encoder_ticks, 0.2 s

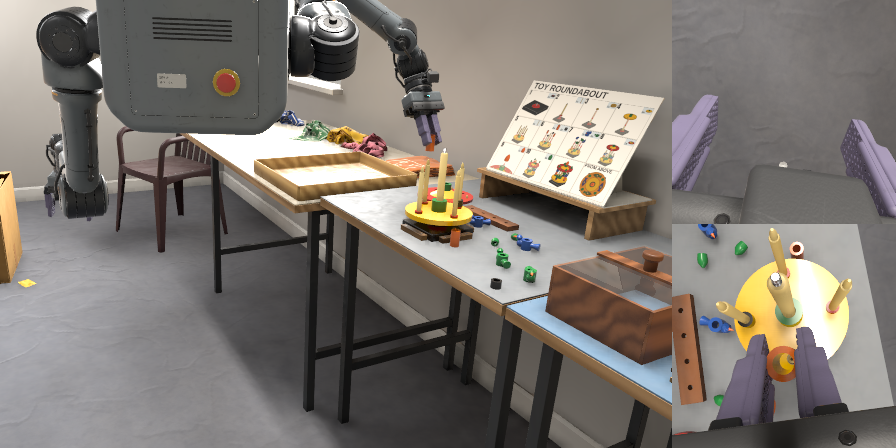R joints 123 -11 124 113 29 44 133, 302 -525 1026, -48 -21 -85, -41 91 0, 20. L joints 7 4 23 93 4 -87 -28, 479 454 754, 21 11 -97, 1 -99 -11, 94. Torso joints 409. Base. Camera -1173 -177 1300, 94 -7 -32, -6 -100 4
3447,1925,3462,3338,2379,2554,3566,20,2123,2090,2315,3109,2097,1059,1730,94,409,0,0,2048

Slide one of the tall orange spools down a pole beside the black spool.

3439,1927,3466,3335,2377,2551,3570,1,2123,2090,2315,3109,2097,1059,1729,94,409,0,0,2048
